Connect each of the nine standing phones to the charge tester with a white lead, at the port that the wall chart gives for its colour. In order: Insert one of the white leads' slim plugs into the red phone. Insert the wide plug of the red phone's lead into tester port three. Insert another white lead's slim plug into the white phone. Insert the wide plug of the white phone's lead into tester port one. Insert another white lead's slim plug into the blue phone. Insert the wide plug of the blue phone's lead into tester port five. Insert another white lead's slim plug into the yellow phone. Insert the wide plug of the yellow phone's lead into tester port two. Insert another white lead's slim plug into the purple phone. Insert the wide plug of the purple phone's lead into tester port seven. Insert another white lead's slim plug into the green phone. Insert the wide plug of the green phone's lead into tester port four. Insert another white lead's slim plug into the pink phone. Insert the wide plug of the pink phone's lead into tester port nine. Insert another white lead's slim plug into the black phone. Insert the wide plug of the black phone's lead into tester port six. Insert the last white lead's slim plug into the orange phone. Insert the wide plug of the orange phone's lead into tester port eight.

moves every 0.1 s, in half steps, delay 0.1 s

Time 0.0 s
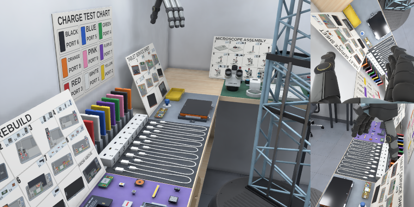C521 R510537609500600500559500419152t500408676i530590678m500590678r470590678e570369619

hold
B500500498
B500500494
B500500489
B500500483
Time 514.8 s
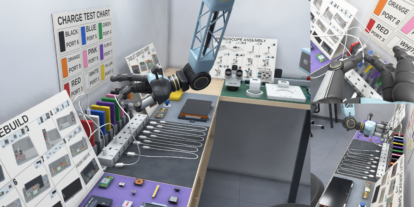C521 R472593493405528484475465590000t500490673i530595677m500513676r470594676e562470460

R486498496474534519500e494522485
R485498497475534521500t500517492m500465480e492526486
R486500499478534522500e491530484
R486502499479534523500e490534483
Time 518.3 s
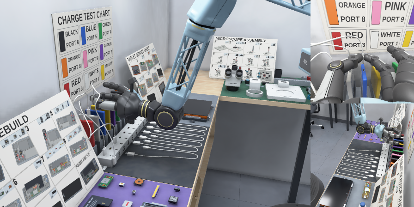C521 R449593499407494536536507593000t500490673i530578678m500513677r470573678e553490460

Ri500495500
hold
hold
Ri500498500
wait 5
R499508503498494497500
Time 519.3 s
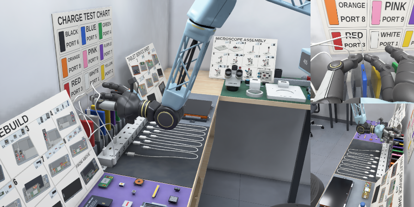C521 R449593499407494536536507593000t500490673i530573678m500513677r470573678e553490460

R498518505497488495500
R499522507498486492500
R500522504498486492500
R501512502
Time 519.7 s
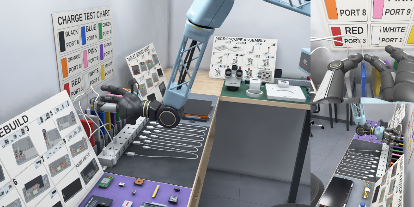C521 R448597499404498529529507596000t500490673i530573678m500513677r470573678e552491462

R499504503499496498500
hold
hold
hold
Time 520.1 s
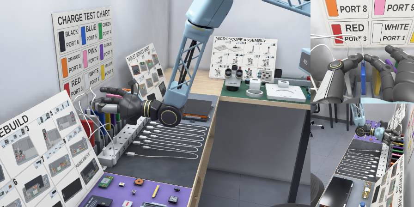C521 R448598499403500526526508596000t500490673i530573678m500513677r470572678e552491463

R499498498502514503500
R498498497503526505500
R499500494502520503500
R501500497501508502500
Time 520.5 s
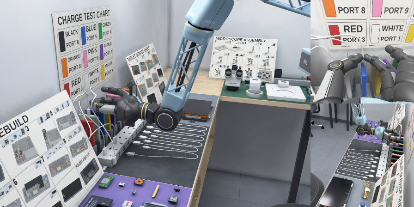C521 R448598499407497536536507593000t500490673i530573678m500513677r470572678e552492461

R503500501
hold
hold
hold
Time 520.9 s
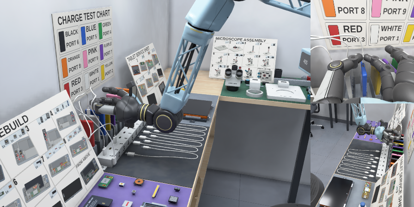C521 R448598499408497538538507592000t500490673i530573678m500513677r470572678e552493460

R504504500498494501500
R506510499497488499500
R505510502497490499500
R501506502
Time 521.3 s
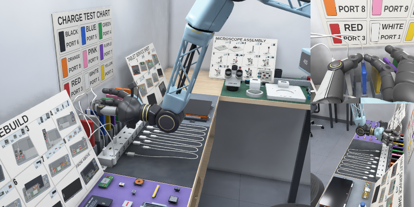C521 R449599499406497533533508594000t500490673i530573678m500513677r470572678e552493461

hold
hold
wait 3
R497502499
R496502500e501506493
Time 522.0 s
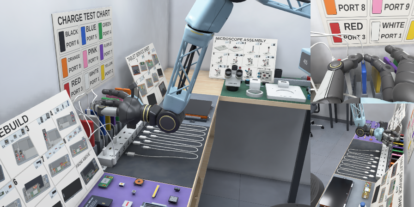C521 R449600499405497532532509594000t500490673i530573678m500513677r470572678e552493461

R496502500
R497502499
hold
R499504503
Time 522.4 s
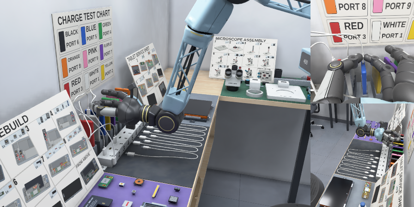C521 R448600499405497532532509594000t500490673i530573678m500513677r470572678e552494461

hold
hold
R498504501
hold
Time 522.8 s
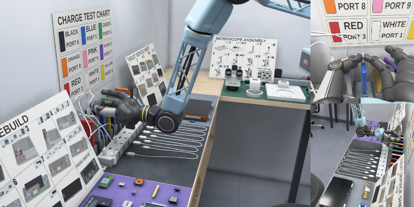C521 R448600499405497532532509594000t500490673i530573678m500513677r470572678e552495461

R500506500
R503508501
hold
hold
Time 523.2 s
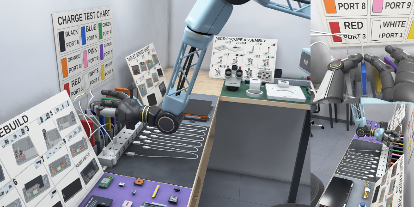C521 R448601499405497532532509594000t500490673i530573678m500513677r470572678e551495461

hold
hold
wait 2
R500512500
R500514500
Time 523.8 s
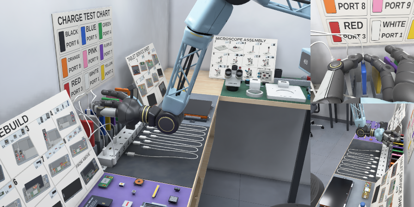C521 R448601499405497532532509594000t500490673i530573678m500513677r470572678e551495461

R500516500
R503518501
R503518501
R500516500
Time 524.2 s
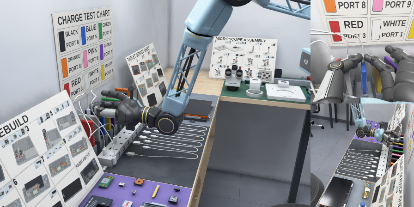C521 R448602499405497532532509594000t500490673i530573678m500513677r470572678e551496461

hold
hold
hold
R501506502
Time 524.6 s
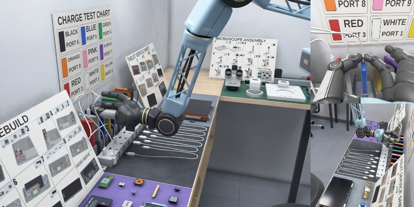C521 R448602499405496532532509594000t500490673i530573678m500513677r470572678e551497461

R501500502
hold
hold
hold
hold
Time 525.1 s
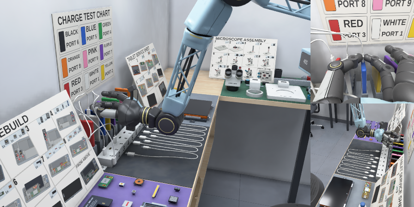C521 R448602499405497532532509594000t500490673i530573678m500513677r470572678e551496461

hold
Rt500496500m500507499
Rt500495500m500506499
Rt500493500m500506499
R500500500t500494500m500508499
Rt500499500m500505501
